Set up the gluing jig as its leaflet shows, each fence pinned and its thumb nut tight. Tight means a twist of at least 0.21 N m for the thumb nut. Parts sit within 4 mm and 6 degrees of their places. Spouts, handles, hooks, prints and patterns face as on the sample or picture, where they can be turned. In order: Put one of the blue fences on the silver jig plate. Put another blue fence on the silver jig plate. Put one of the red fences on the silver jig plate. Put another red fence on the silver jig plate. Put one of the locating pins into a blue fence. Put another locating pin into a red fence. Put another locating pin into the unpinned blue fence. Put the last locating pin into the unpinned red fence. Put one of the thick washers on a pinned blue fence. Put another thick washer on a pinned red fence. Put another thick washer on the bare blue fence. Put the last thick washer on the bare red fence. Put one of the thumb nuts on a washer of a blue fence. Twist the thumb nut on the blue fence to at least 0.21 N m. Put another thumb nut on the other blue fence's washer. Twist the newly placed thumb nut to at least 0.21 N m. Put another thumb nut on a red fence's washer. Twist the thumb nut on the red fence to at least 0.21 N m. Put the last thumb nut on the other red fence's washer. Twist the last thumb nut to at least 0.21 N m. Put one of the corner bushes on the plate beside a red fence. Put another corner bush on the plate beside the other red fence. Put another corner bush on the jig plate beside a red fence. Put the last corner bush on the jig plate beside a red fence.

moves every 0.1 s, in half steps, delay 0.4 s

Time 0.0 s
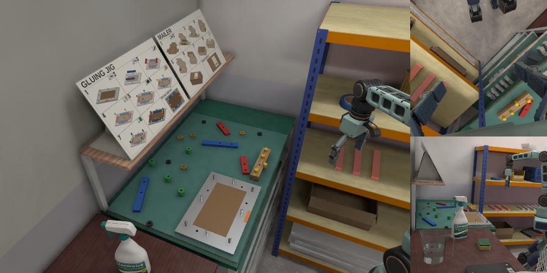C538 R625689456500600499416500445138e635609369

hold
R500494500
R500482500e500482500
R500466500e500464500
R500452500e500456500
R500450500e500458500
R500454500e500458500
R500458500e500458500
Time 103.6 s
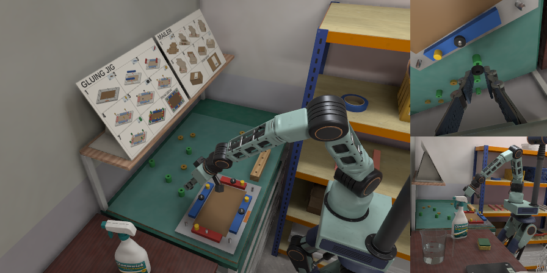C538 R481721450456583535437499423025e574606397

R531524415499508498500
R524534431500506500500
R516538456500504500500
R508534477
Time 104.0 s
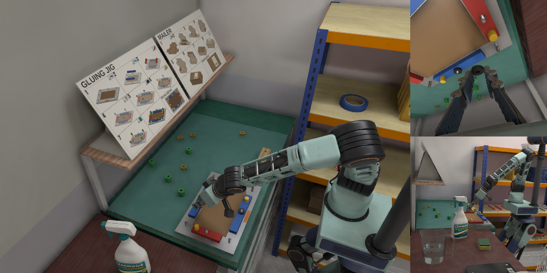C538 R491721427459583539431500428025e585610376

R501520493
hold
hold
hold
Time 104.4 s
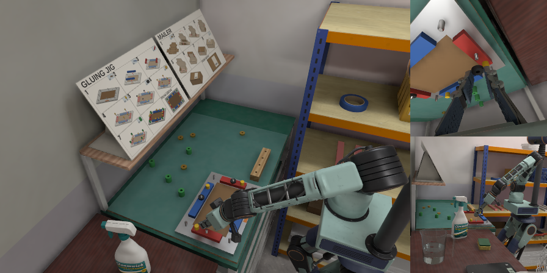C538 R496727412462582542427500432025e591617364

R498508501
R498514501
R498518501
R500518500
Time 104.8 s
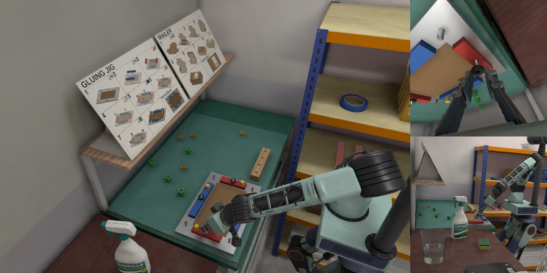C538 R497730411462583541427500432025e590618363

R502518499
R500518500
R500512500
hold
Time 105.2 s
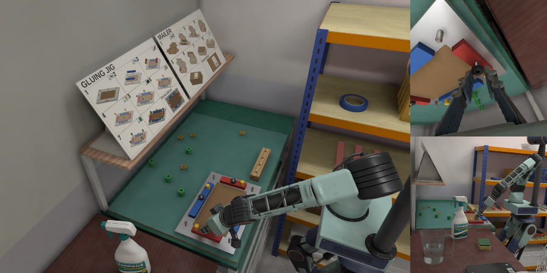C538 R496733411462583541427500432025e588619363

hold
R502502499499500498521
hold
hold
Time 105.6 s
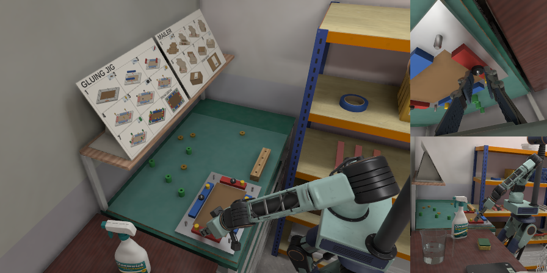C538 R496736411462583541427500432025e587621362

R500502500500500500500
hold
hold
hold
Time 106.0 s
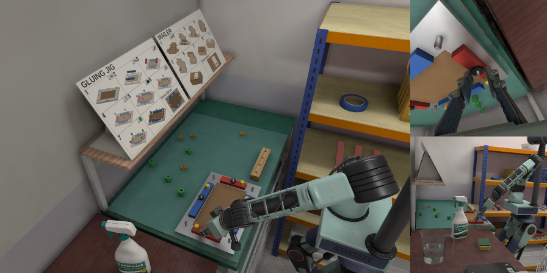C538 R496736411462583541427500432035e586620362

hold
R500478500
R500456504
R494436522500496500500
R488428542497492499500
R483436566497486497500
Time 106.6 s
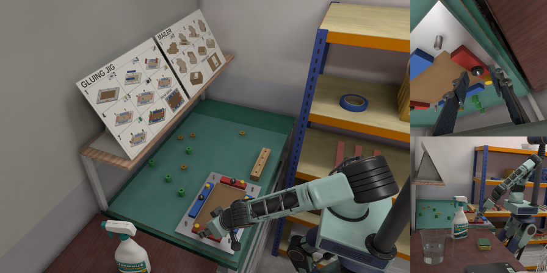C538 R496736411462583541427500432046e586621362

R478450586496482495500
R474468596496480495500
R472480602496480495500
R474488601498480496500
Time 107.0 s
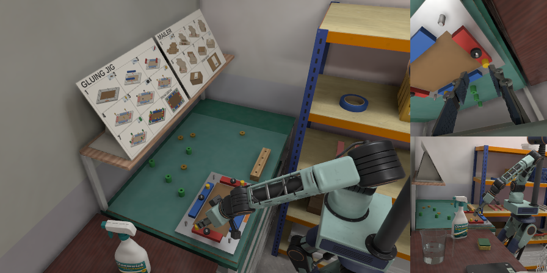C538 R495724415461583539429500430046e590612369

R474494596498480496500
R475500594498480496500
R473504594497480497500
R476508600496478495500
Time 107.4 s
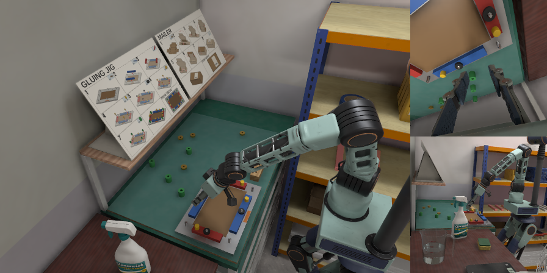C538 R490716435460586531440500420046e585602392

R475510603498478494500
R473512608498478494500
R473514608498478494500
R474518605498478494500
